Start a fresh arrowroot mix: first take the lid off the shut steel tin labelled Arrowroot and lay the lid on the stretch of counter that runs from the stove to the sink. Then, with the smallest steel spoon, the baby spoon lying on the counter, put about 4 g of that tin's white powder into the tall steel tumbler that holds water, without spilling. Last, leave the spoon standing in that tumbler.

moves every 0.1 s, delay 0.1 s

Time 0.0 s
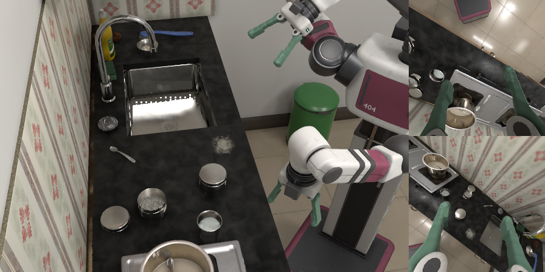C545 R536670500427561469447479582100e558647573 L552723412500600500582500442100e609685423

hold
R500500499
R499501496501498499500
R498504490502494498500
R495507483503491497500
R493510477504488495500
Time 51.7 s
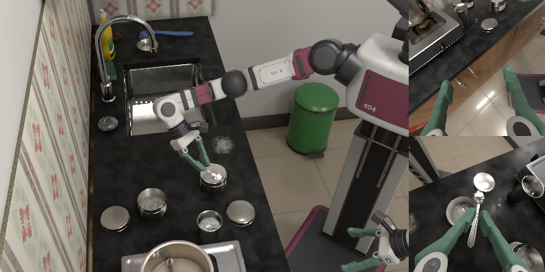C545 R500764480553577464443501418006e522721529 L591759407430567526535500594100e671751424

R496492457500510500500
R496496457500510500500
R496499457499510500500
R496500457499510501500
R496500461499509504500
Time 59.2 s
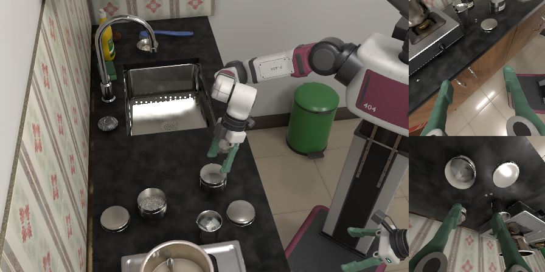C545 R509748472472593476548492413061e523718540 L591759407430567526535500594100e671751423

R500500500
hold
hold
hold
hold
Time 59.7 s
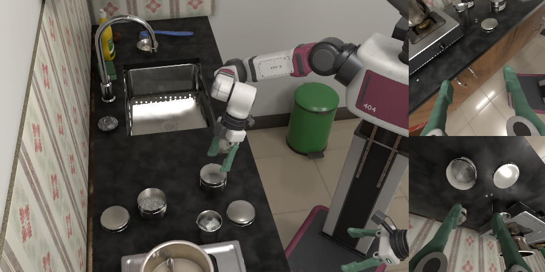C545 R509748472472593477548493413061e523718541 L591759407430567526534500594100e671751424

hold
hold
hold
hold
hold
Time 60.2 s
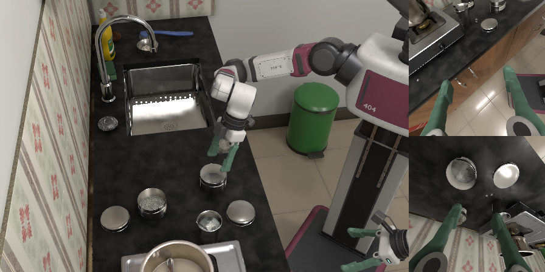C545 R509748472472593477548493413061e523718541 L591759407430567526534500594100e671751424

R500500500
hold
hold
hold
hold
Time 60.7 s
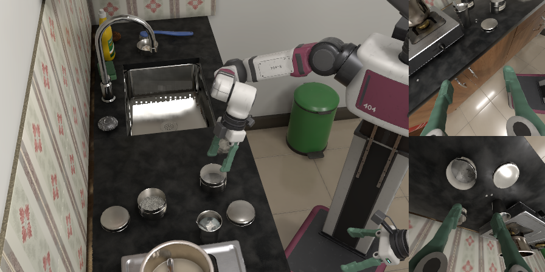C545 R509748472472593477548493413061e523718541 L591759407430567526535500594100e671751424

done
